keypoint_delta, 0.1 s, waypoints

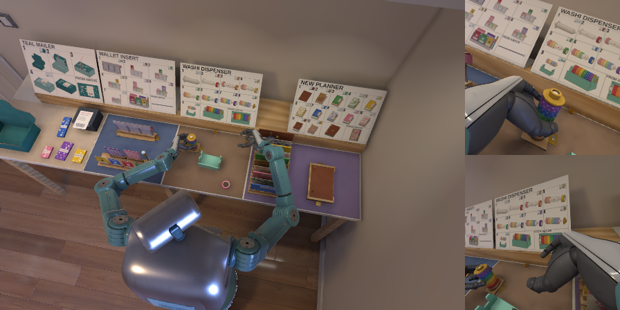R 43 1305 734, -80 58 15, 18 0 98, 33, tips 15 13 124, 15 80 125, 7 43 74. L -222 1408 779, 79 50 35, 41 0 -91, 32, tips 15 -14 125, 15 -79 125, 6 -44 74. Base. Camera 1482, 0 90 44, 100 0 0

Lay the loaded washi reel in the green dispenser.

R499500500499501496501500505t500498500i500501500m500501499 L501500499495502508501502494t500495500i500505500m500500500 B500500500
